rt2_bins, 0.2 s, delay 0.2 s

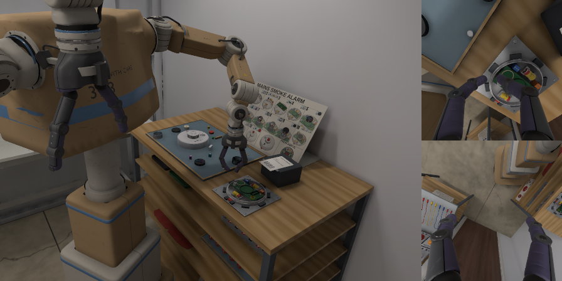R 291 -288 464, 0 0 -100, 0 100 0, 126, tips 0 -74 146, 0 74 147. L 305 350 73, 1 0 -100, 97 24 1, 17, tips 0 17 146, 0 -16 147. Base. Camera 657 -624 707, -37 81 -45, 90 44 5

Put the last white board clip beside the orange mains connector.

0 128 128 128 128 128 128 0 128 128 128 128 128 128 113 146 125 127 129 177 220 128 128 128 128 128 128 128 128 128
